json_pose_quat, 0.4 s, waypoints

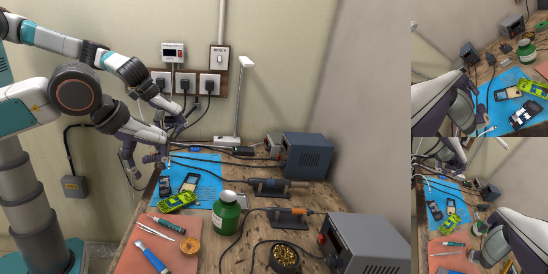R 454 -479 204, 3 -6 -100, 97 25 2, 23, tips 15 18 122, 15 76 123, 6 37 86, -9 31 78, -18 32 70. L 553 -247 170, -1 -3 -100, -97 22 0, 7, tips 17 -29 104, 18 -66 105, 7 -36 87, -9 -31 78, -18 -32 70. Camera 410 -900 482, 34 83 -43, 93 -36 4
{"right": {"position": [0.454, -0.479, 0.204], "rotation": [0.031, 0.613, 0.790, -0.012], "gripper": 0.023, "thumb": [0.015, 0.018, 0.122], "index": [0.015, 0.076, 0.123], "middle": [0.006, 0.037, 0.086], "ring": [-0.009, 0.031, 0.078], "little": [-0.018, 0.032, 0.070]}, "left": {"position": [0.553, -0.247, 0.170], "rotation": [0.012, 0.623, -0.782, 0.009], "gripper": 0.007, "thumb": [0.017, -0.029, 0.104], "index": [0.018, -0.066, 0.105], "middle": [0.007, -0.036, 0.087], "ring": [-0.009, -0.031, 0.078], "little": [-0.018, -0.032, 0.070]}}

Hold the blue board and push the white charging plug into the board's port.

{"right": {"position": [0.496, -0.367, 0.109], "rotation": [-0.037, 0.729, 0.682, 0.047], "gripper": 0.024, "index": [0.015, 0.077, 0.123], "little": [-0.018, 0.032, 0.071]}, "left": {"position": [0.552, -0.211, 0.071], "rotation": [0.013, 0.622, -0.782, 0.013], "thumb": [0.017, -0.030, 0.104], "index": [0.018, -0.067, 0.105], "little": [-0.018, -0.032, 0.071]}}
